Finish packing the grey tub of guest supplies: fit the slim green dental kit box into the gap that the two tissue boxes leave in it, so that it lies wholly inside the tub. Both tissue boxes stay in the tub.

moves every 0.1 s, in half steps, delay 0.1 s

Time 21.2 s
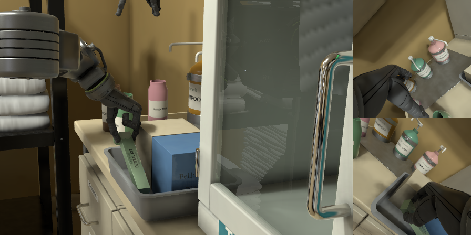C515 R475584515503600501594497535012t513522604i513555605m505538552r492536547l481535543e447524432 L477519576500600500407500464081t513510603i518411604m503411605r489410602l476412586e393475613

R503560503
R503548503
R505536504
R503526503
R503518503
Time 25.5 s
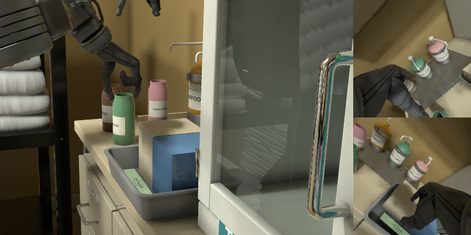C515 R473558514503600501594497535026t513513604i513566605m505537562r492534555l482532550e442517430 L476519576500600500407500464081t513510603i518411604m503411605r489410602l476412586e393475613

done
